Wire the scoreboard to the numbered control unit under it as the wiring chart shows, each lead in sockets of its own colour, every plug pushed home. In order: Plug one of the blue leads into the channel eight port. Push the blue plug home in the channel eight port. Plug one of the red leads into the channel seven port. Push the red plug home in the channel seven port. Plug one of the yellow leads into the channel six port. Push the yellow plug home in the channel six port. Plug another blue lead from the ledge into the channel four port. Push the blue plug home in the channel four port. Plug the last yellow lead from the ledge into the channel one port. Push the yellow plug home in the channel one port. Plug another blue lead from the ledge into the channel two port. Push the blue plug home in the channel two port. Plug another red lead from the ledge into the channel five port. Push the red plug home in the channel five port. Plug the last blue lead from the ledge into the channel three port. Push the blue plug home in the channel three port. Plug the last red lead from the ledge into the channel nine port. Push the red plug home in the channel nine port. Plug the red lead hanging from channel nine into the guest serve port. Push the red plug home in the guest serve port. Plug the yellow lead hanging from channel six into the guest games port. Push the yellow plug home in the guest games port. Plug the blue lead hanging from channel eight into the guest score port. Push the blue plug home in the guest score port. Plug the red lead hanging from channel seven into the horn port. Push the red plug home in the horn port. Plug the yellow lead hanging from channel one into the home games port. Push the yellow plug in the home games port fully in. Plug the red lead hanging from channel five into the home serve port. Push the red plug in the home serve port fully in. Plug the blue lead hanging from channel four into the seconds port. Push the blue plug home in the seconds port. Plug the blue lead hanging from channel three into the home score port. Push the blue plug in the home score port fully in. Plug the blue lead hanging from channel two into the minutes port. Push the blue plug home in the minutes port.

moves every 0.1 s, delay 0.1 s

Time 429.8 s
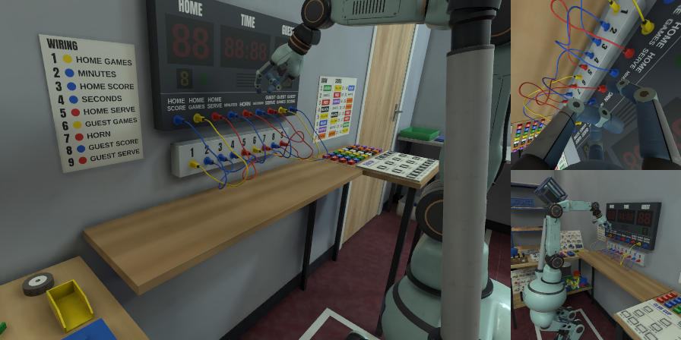C519 R509517472455580540441440554038t500528602i523513647m477513647e607476396

hold
hold
hold
hold
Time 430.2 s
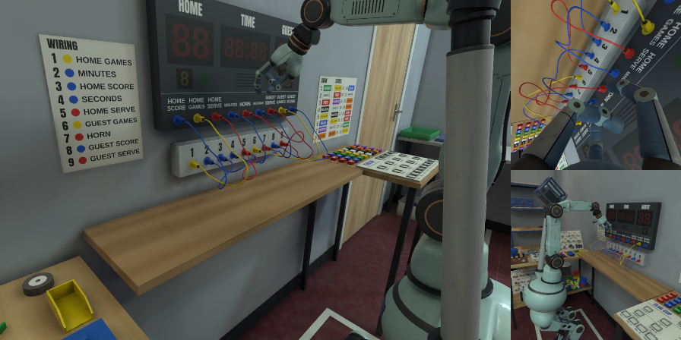C519 R509517472456580540441440554038t500528602i523513647m477513647e607476396

hold
hold
hold
hold
